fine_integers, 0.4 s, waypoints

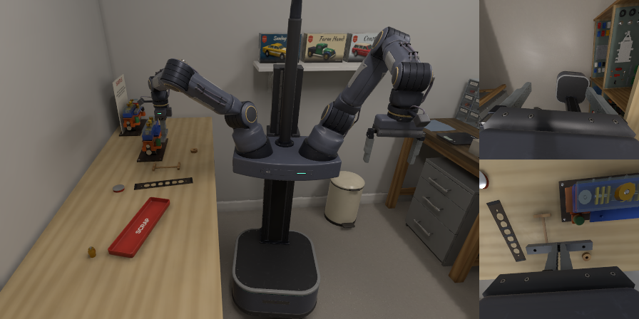R -10 -568 164, 1 0 -100, -99 -17 -1, 4. L 495 237 321, 0 0 -100, 0 -100 0, 110. Base. Camera 1243 -130 697, -88 -6 -47, -7 100 1
-1020,-56844,16415,-23979,20190,-87,433,49451,23693,32090,31415,2,-31,11000,0,0,0

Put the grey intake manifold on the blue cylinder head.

-14605,-64540,21053,-24014,20234,-94,257,49440,23646,32133,31423,2,-39,11000,0,1,-1
